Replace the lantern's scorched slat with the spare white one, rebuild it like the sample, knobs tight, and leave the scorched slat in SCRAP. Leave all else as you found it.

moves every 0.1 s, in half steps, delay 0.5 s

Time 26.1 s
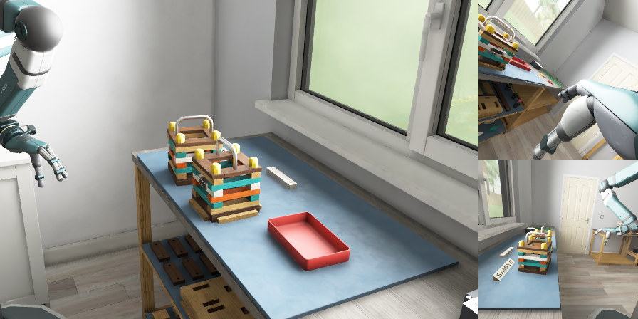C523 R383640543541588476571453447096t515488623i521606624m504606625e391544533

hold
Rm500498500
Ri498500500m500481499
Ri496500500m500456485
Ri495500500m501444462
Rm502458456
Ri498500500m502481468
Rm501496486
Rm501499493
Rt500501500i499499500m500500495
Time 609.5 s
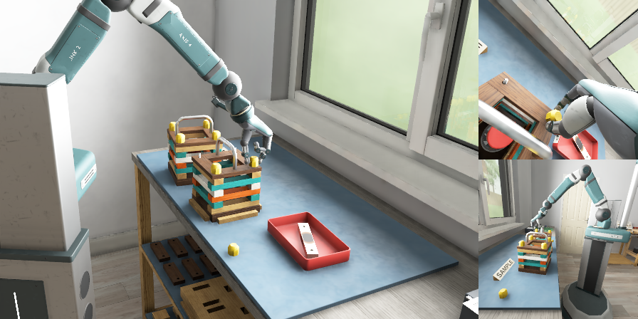C523 R515635576489599498595511530011t515528624i515564625m507543571e431522544

R498500513444398485500t501506500i500496501m499500501
R492500511447398474500i501492501
R490500510457414471500t501502500i500498500
R497500504492484493500t501510497i501494497m500500499
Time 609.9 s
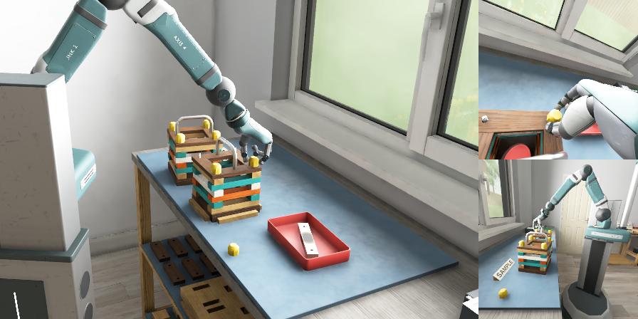C523 R515635575489597521599511499016t514524624i515567625m507543573e430521542

R506500494528558521500t501521493i502483493m500500497
R510498490548594529500t502527491i503477491
R507498487554602520500t501517495i502486495
R501500486558602509500t500505499i501496499m500500501
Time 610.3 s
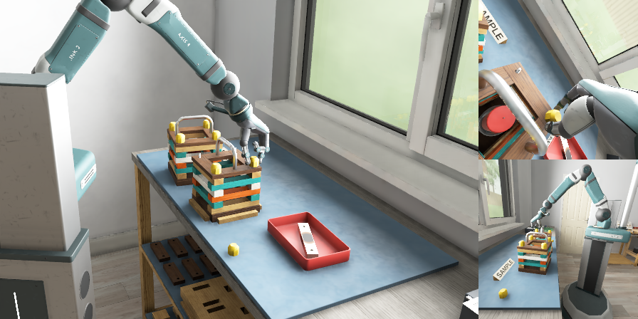C523 R515635576506597476577511563014t515525625i515565626m506543574e431522544

R499500487554586502500t500498500i500502500m500500502
R500498496512518500500t500497500i500503500
R501498506463442500500i500502500
R502500512444406494500
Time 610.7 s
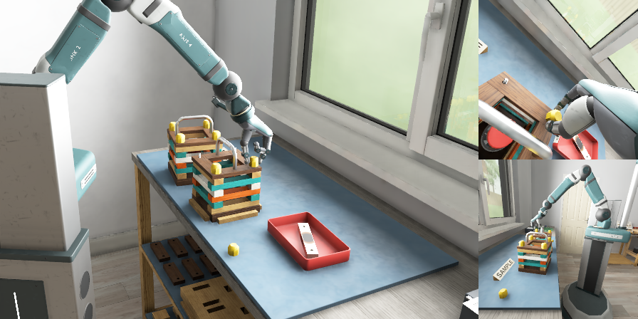C523 R515635576489599498595511530011t515527624i515563624m506543571e431522544

R498500513444398485500t500505500i499497501m500500501
R492500511447398474500t500501500i500495501
R490500510457414471500t501511498i501492498m500500499
R497500504492484493500t502522493i503482493m500500497
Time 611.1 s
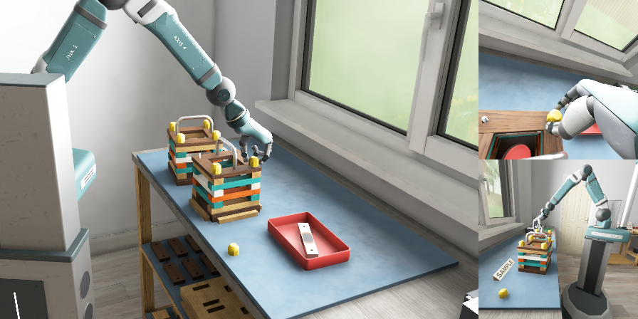C523 R515635575490597521599511499015t515525624i516567625m506543573e430521542

R506498494528558521500t502527491i503479491
R510498490548594529500t502518495i502487495m500500497
R507498487553602521500t500510498i501493498
R501500486558602509500t500504499i501498499m500500501
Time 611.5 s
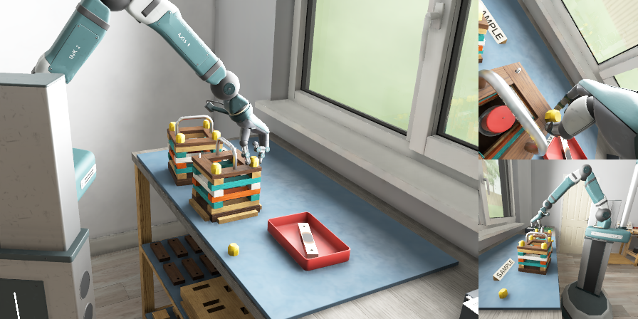C523 R515635576506597476577511563014t515525624i515565626m506543574e431522544

R499500485554586502500t500499500i500501500
R500500496511518499500t501498500i500502500
R501500506463444500500
R502500512444406494500t500499500
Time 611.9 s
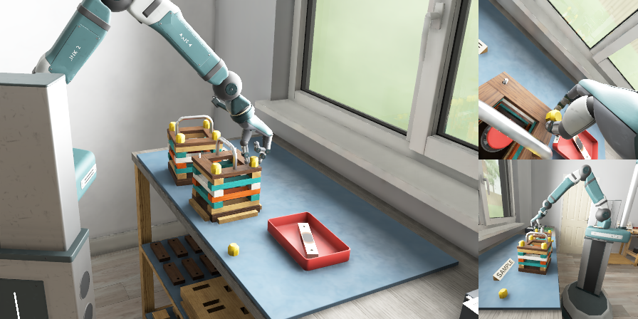C523 R515635576489599498595511530011t515527624i516563624m506543570e431522544

R498498513444398485500
R492500511447398474500
R490500510453406469500
R492502507471442477500
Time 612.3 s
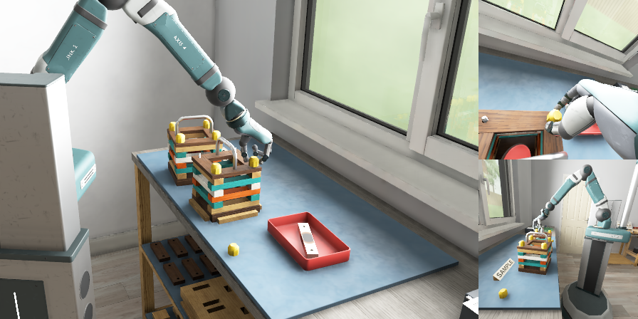C523 R515635575490597521599511499014t516525624i516566625m506543572e430521542

hold
hold
R500500500500500500500
hold
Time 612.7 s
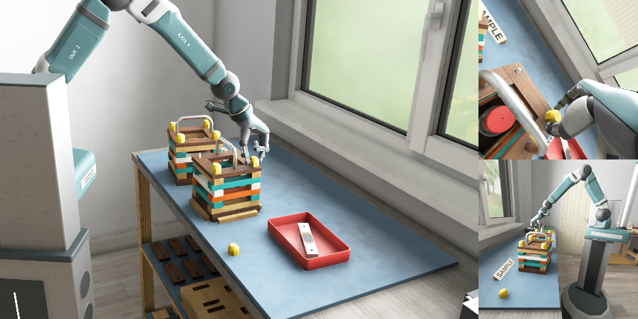C523 R515635576506597476577511563016t516524624i516566624m506543572e431522544

hold
Rt499505500i499498501m500500503
R502500499505508504500i500493501
R505498497521542518500t500503500i500501500m500500502
R511498494539578529500t501512497i501492497m500500498
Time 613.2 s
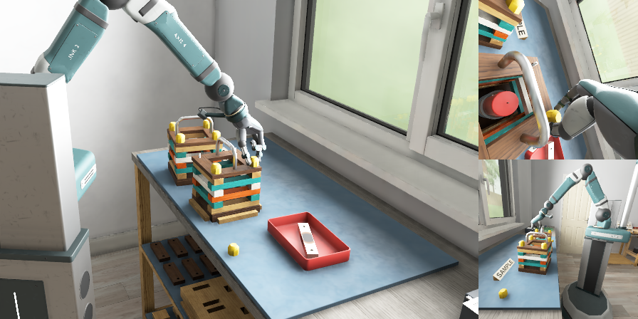C523 R515635576518594470566512575016t515524624i516566624m506543572e429521545

R510500490548596529500t503522493i503483493m500500497
R506500485553600521500t502520494
R501500486558602509500t501506499i501495499m500500501
R498500488554586502500t500497501i499503501m500500502
R500500496512518500500t500495501i499505501
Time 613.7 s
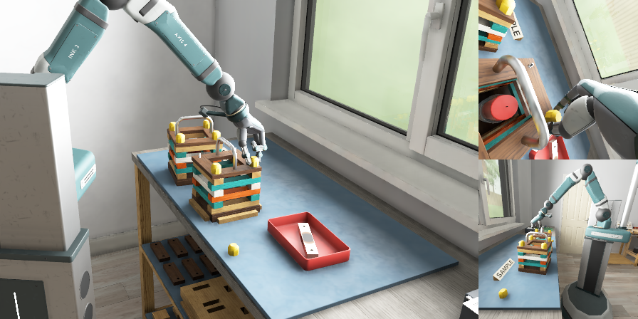C523 R515635576509596474574511566014t514525625i515565626m506543574e430522545

R501500506463444500500m500500501
R502500512444406494500t500497500m500500501
R498498513444398485500t501508500i500495500
R492500511447398474500
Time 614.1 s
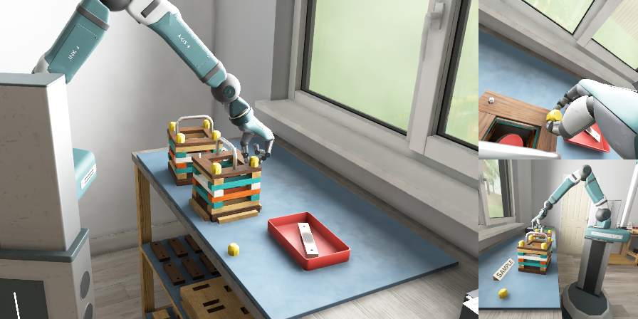C523 R515635576488598517599511504011t514527624i517564625m506543572e431521542

R490500510457412471500i500495500
R497500504492482493500t500504499
R507498496529558520500t500515496i501486496m500500498
R510498490548594529500t502526491i504476491m500500497
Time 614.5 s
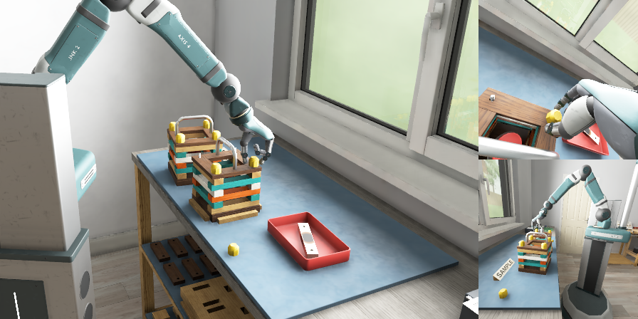C523 R515635576488599502596511524018t514523625i516569626m506543574e431522543

R507500487553602521500t503524492i503478492
R500500488558602509500t502508499i501494499m500500501
R498500488554586502500t502498501i499503501
R500498496512518500500t503496500i501505500m500500502
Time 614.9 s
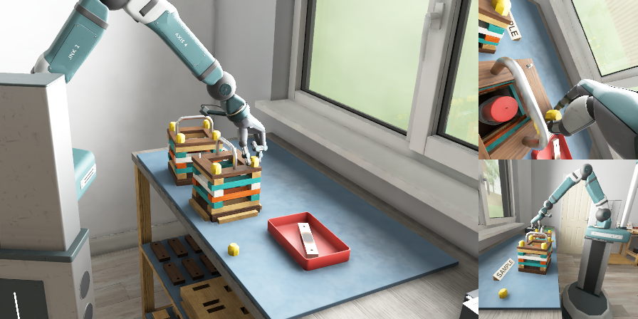C523 R514635576508596474575511566013t515527626i515566626m507543574e430522545

R502498508463444500500t502494500i500507500
R502500512444406494500m500500501
R498500513444398485500t501509499i500494500
R491500509447398474500t501510499i500494499
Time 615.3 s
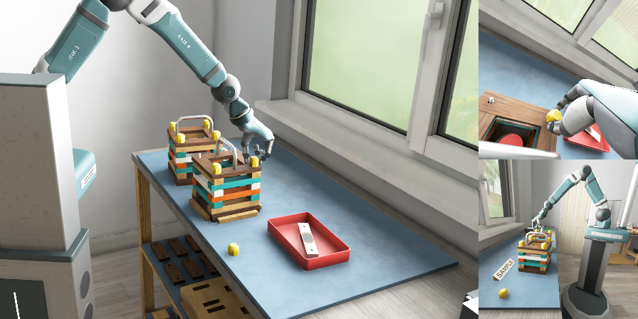C523 R515635575489598517599511504011t512528625i515564625m507543572e431522542

R489502508457414471500i500493499
R499500503492482493500t500503499i500498499
R508498498528558521500t499514496i501487497m500500498
R510498492548594529500t501525491i503476492m500500497
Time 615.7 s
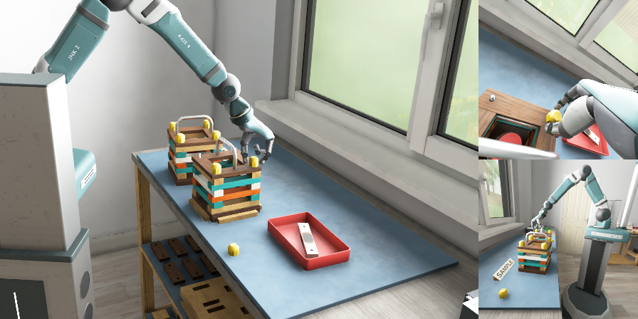C523 R515635576488599502596511524020t515522625i516571626m507543574e431522543

R507498487554602520500t502524493i503479493
R501500486558602509500t501508498i501494498m500500501
R499500487554586502500t501498500i500503500
R500500496512518500500t502496500i501505500m500500502
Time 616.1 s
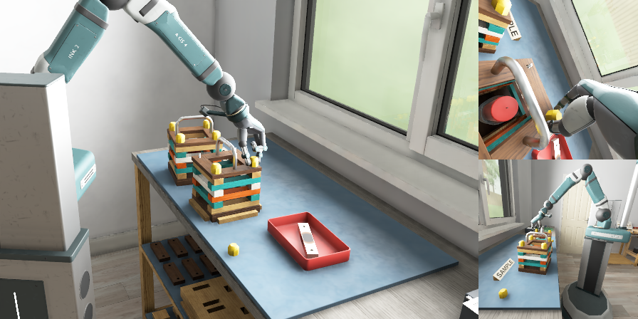C523 R514635576508596474575511566012t516527625i515566625m507543574e430522545

R501498506464444501500t502496500i501505500
R501500513444406494500i500503500m500500501
R498500513444398485500t500508499i499496500
R492500511447398474500t500508499i500491500
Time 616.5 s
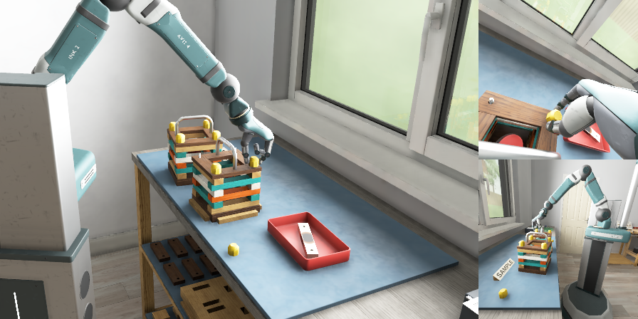C523 R515635576489598517599511504011t514527625i515564625m507543572e431521542

R490500510457412471500t499504500i499495500
R499500503492482493500t499506499i500496499
R507498496529558520500t500518495i502486495m499500498
R510498490548594529500t502529490i505476490m500500497
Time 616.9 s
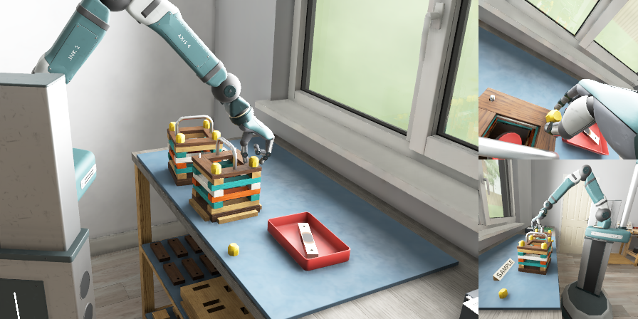C523 R515635576488599502596511524018t516523625i516569625m507543574e431522543

R507500487553602521500t502519494i503484495
R501500486558602509500t501506499i500496499m500500501
R498500488554586502500t502498500i497503500
R500500496512518500500t501495500i498504500m500500502
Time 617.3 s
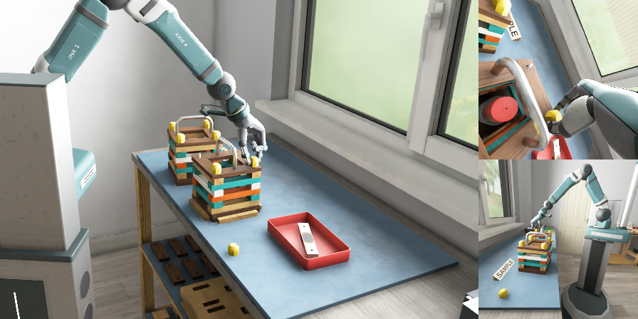C523 R514635576508596474575511566013t516526625i515565626m507543574e430522545

R503498505463444500500t501495500i499505500
R502500512444406494500i499503500
R496500514444398485500t500499500
R491500512447398474500
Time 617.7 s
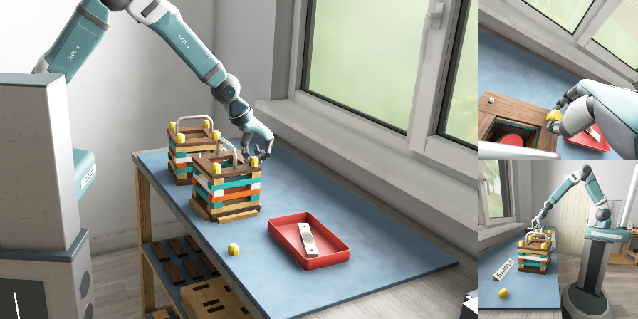C523 R515635576488598517599511504011t514528624i517564625m507543572e431521542

R490500510453406469500t500501500
R494502506471442477500
R496500502
hold
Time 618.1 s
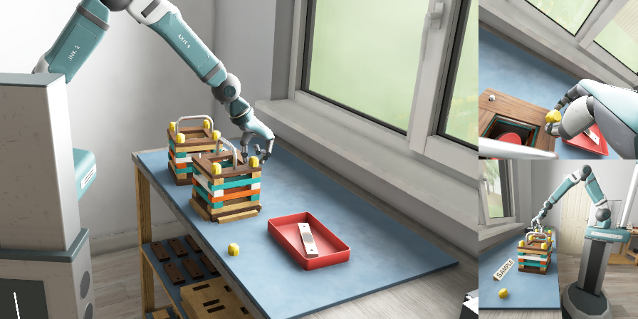C523 R515635576488599502596511525018t515523625i515569625m507543574e431522543

R500500500500500500500
R501500502
Rt500506500i500494500
R500500500i501490500
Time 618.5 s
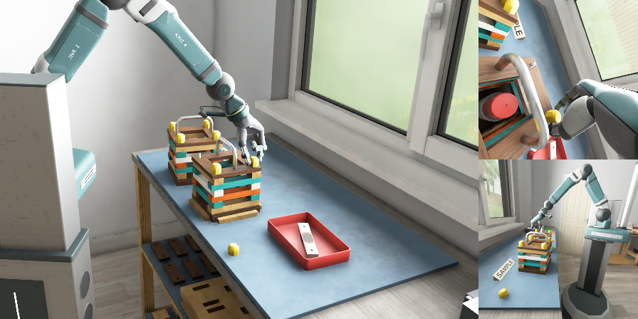C523 R515635576516594470567512574018t515523625i515569625m507543574e429521545

R500500500505508504500t500501500i500495500
R505500497520542516500t500502500i500499500
R510500492539578529500t501512497i501491497m500500499
R509498488548596529500t502522494i503482494m500500497
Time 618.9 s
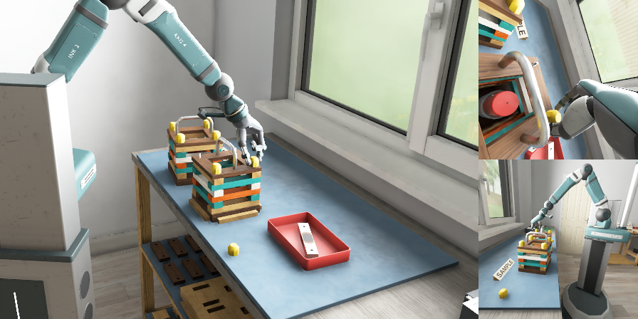C523 R515635576517594470566512575018t515523625i515569625m507543574e429521545

R506500485553600521500t502519495i503484495m500500498
R501500486558602509500t500505499i500495499m500499500
R497500486554586502500t500497500i499502500m500500502
R500500496510518501500t500494500i499505500
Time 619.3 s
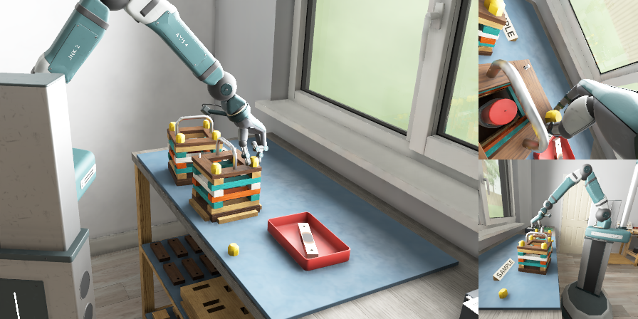C523 R515635576504597478579511560014t515525625i515565626m507543574e430522545

R501500506463444500500t500493500i500505500
R502500512444406494500t500496500
R498498513444398485500t500508500i500495500m499500501
R492500511447398474500t501513500i500494500
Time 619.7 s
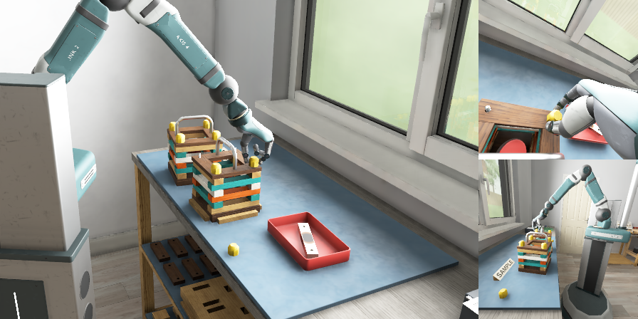C523 R515635576490597523599511496012t515527625i516564626m507543572e431522542

R490500510457414471500t500507500i500494500
R497500504492482493500t500503499i500498499
R507498496529558520500t500511497i502488497m500500499
R510498490548594529500t501520493i503480493m500500497
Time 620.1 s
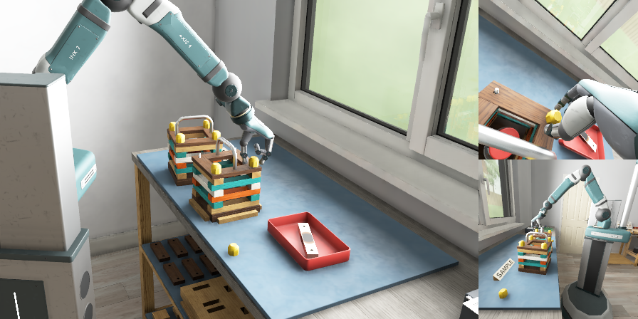C523 R515636576490599495594511533020t515521625i515569626m507543574e431522543

R507498487553602521500t502515496i502486496m500500498
R499500487558602509500t500505499i500497499m500500501
R497500486554586502500t500498500i499503500
R500500496512518500500t501496500i500505500
